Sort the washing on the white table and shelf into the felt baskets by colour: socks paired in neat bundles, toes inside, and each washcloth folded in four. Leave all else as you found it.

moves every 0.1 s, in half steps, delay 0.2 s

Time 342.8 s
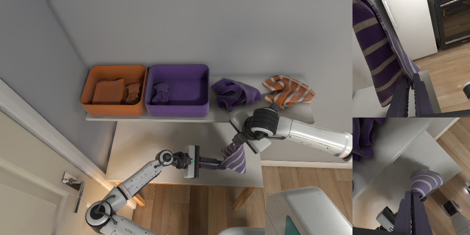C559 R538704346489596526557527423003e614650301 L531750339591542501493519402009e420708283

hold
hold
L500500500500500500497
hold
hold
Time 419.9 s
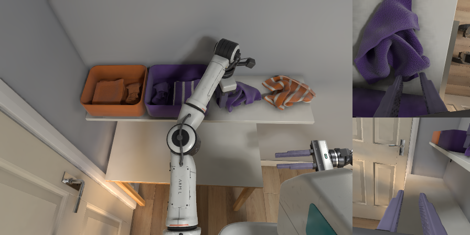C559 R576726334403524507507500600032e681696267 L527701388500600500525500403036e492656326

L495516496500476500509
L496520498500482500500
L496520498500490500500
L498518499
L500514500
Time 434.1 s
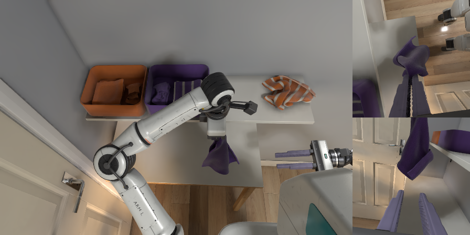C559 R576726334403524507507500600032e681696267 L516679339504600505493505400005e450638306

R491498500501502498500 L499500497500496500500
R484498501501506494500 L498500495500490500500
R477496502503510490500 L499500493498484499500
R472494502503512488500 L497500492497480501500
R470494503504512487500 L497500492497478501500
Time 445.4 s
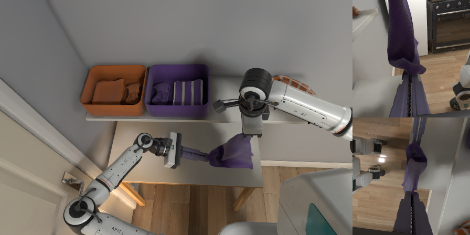C559 R541679337509600500507499600003e601631306 L513727339588547494493500400005e418677280

hold
L500500500500500500524
hold
hold
hold
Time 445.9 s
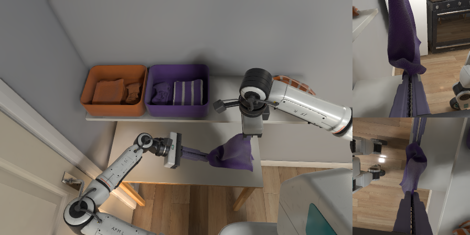C559 R541679337509600500507499600003e601631306 L513727339588547494493500400005e418677279

hold
hold
hold
hold
hold
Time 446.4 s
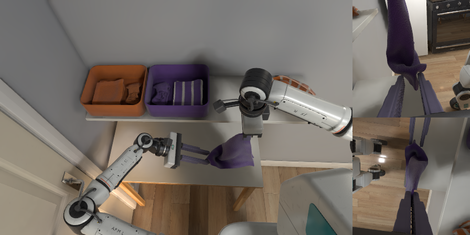C559 R541679337509600500507499600003e601631306 L513727339588547494493500400029e418677280

hold
hold
hold
hold
hold
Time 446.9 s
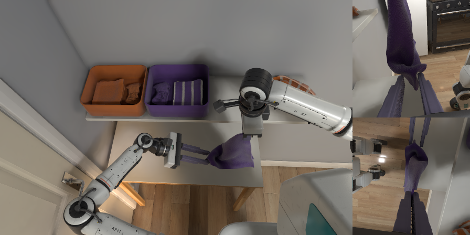C559 R541679337509600500507499600003e601631306 L513727339588547494493500400029e418677280

hold
hold
hold
hold
hold
hold
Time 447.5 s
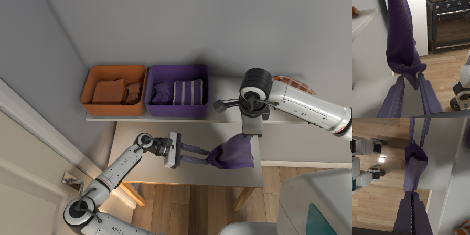C559 R541679337509600500507499600003e601631306 L513727339588547494493500400029e418677280

hold
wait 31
L486496502
L470494501
R500500500498500499500 L459492502
L454490502500500500503
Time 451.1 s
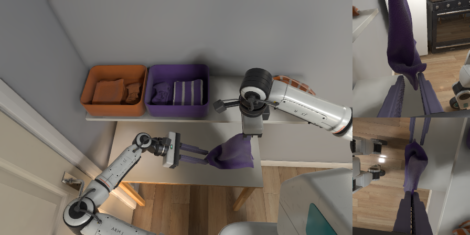C559 R541679337509600500507499600003e601631306 L509727339588547494493500400029e417677278

L452490503
L454490502
L463492502
L471494504
L484498501
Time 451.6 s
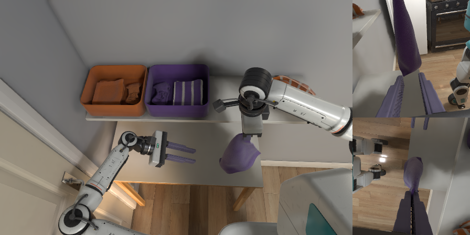C559 R541679337509600499507500600003e600631306 L497724340588547494494500400032e416677274

hold
L500500500
hold
hold
hold
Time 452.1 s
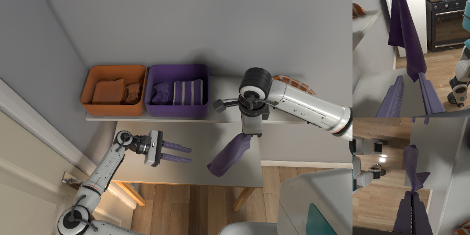C559 R541679337509600499507500600003e600631306 L495724340588547494493500400032e416677273

hold
hold
hold
hold
hold
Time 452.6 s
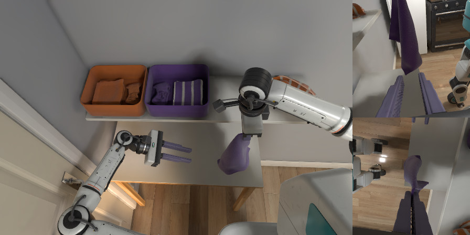C559 R541679337509600499507500600003e600631306 L495724340588547494493500400032e416677274

hold
hold
hold
hold
hold
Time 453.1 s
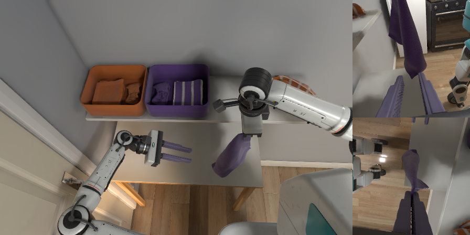C559 R541679337509600499507500600003e600631306 L495724340588547494493500400032e416677274

hold
hold
hold
hold
hold
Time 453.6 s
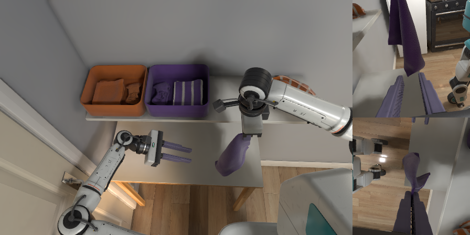C559 R541679337509600499507500600003e600631306 L495724340588547494493500400032e416677274

hold
hold
hold
hold
hold
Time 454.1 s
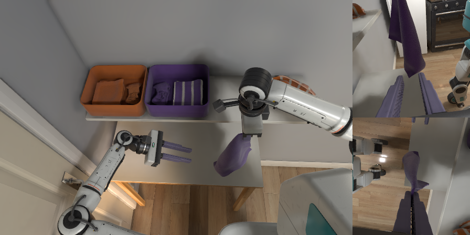C559 R541679337509600499507500600003e600631306 L495724340588547494493500400032e416677274

hold
hold
hold
hold
hold
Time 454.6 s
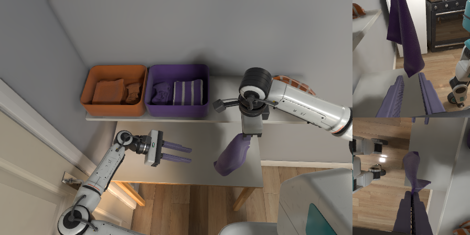C559 R541679337509600499507500600003e600631306 L495724340588547494493500400032e416677274

hold
hold
hold
hold
hold
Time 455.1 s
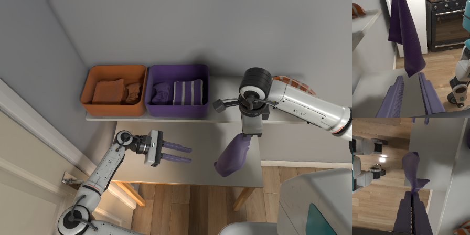C559 R541679337509600499507500600003e600631306 L495724340588547494493500400032e416677274

hold
hold
hold
hold
hold
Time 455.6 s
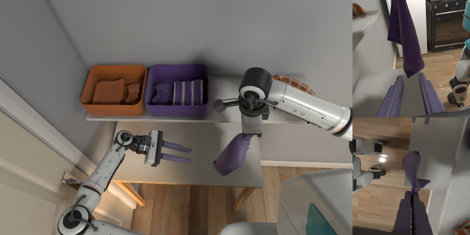C559 R541679337509600499507500600003e600631306 L495724340588547494493500400032e416677274

hold
hold
hold
hold
hold
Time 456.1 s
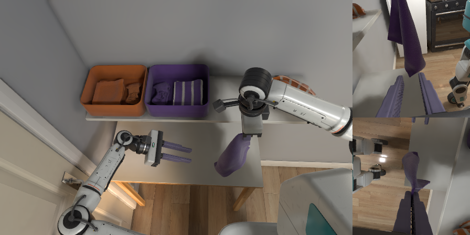C559 R541679337509600499507500600003e600631306 L495724340588547494493500400032e416677274

hold
hold
hold
hold
hold
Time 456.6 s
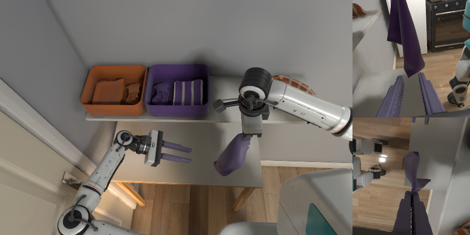C559 R541679337509600499507500600003e600631306 L495724340588547494493500400032e416677274

hold
hold
hold
hold
hold
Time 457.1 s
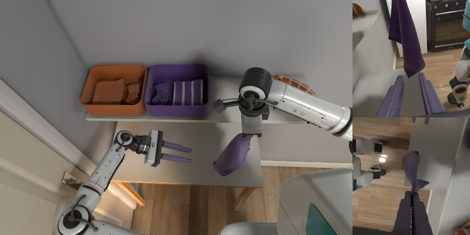C559 R541679337509600499507500600003e600631306 L495724340588547494493500400032e416677274

hold
hold
hold
hold
R503498499500494500500 L503500499
R503498499500486500500e507492495 L507498499501498498500
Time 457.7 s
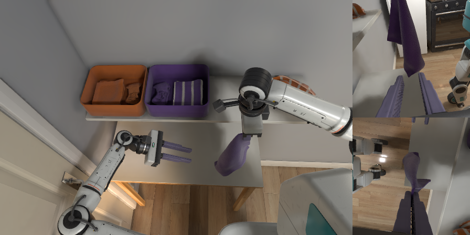C559 R541679337509600499507500600003e600631306 L495724340588547494493500400032e416677274

R504500500500480500500e506486492 L512498499499498497500
R505500498500476500500 L512496497499498497500
R505500498499474502500 L514496498499496497500
R504500500500472500500 L514496498499496497500
R504500500500472500500 L514498498500496496500
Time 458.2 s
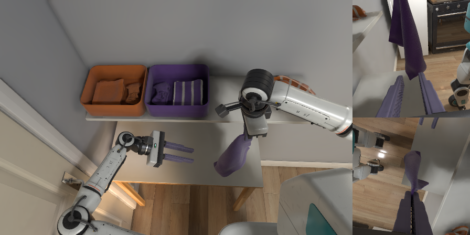C559 R542678337508600501488500599003e603630305 L498723340589545496496500400032e415677273

R504500500500474500500e509492495 L512498497500496496500
R505500498500474500500e508486488 L512496497499496497500
R505500498500474500500 L514496498499496497500
R504500500500474500500 L514496498499498497500
R506500501500474500500 L514496498499498497500
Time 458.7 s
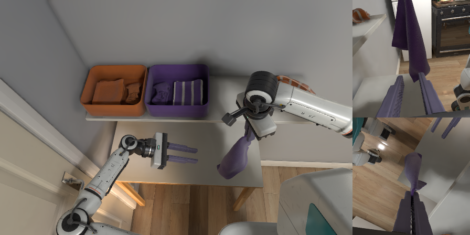C559 R544678337508600503463500593003e605628304 L502722339591542499499499400032e415677271

R505500498500474500500 L514496498500496496500
R505500498500474500500 L514496498500496496500
R505500498500474500500 L512498497499496497500
R504500500500474500500 L514498498499496497500
R504500500500474500500 L514498498499496497500
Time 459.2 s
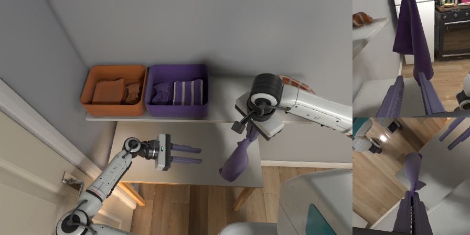C559 R545679337507600506441500580003e608629305 L506721339592540502502498400032e415677270

R505500498498474499500 L513496500499496497500
R505500498498474499500 L512496497497498496500
R504500500500474500500e512498499 L514496498500498496500
R504500500500472500500 L514496498500496496500
R505498498500474500500 L512498497499496497500
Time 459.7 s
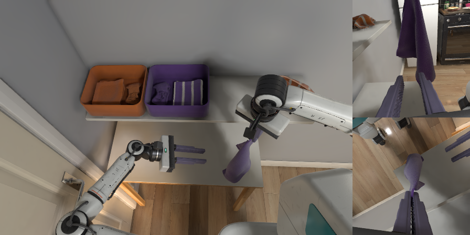C559 R547679337505600507422500563003e611630306 L510720338593537504505497400032e415677270

R505500498500474500500 L512498497499496497500
R505500498500474500500 L514496498499496497500
R505500498500474500500 L514496498499498497500
R505500498500474500500 L514496498499498497500
R503500499500474500500e509494495 L514498498499496497500
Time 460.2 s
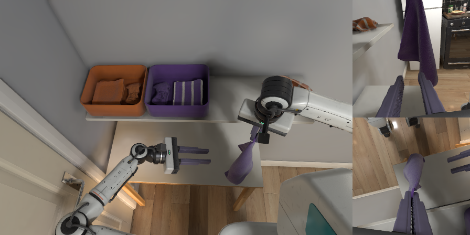C559 R548678336503600508409500541003e614631307 L513719338594534507509496400032e415678269

R503500499500474500500e510486489 L514498498500496496500
R505498498500474500500 L512496497500496496500
R505500498500474500500 L512496497
R504500500500476500500 L512496499499498497500
R503500499500480500500 L511498501499498497500
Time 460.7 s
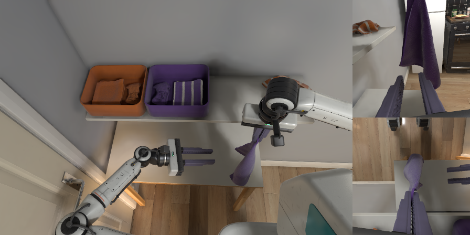C559 R549678336501600509401500517003e617631306 L517718337594531510512495401032e415678269

R503500499500484500500 L510498498499498497500
R503500499500488500500
L503500499
hold
L500500500
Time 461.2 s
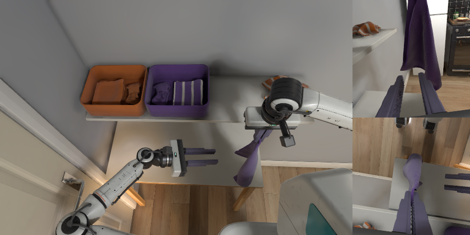C559 R550678336500600509400500504003e619632307 L519718337595530511513495401032e415678269

hold
hold
hold
hold
hold
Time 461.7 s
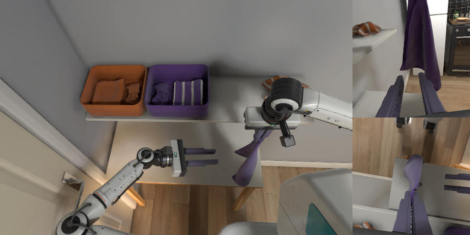C559 R550678336500600509400500504003e618632307 L519718337595530511513495401032e415678269

hold
hold
hold
hold
hold
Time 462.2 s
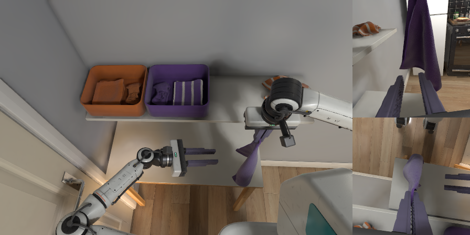C559 R550678336500600509400500504003e618632307 L519718337595530511513495401032e415678269

hold
hold
hold
hold
hold
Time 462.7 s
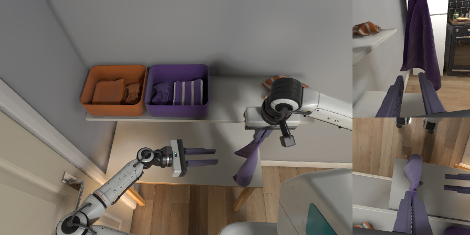C559 R550678336500600509400500504003e618632307 L519718337595530511513495401032e415678269

hold
hold
hold
hold
hold
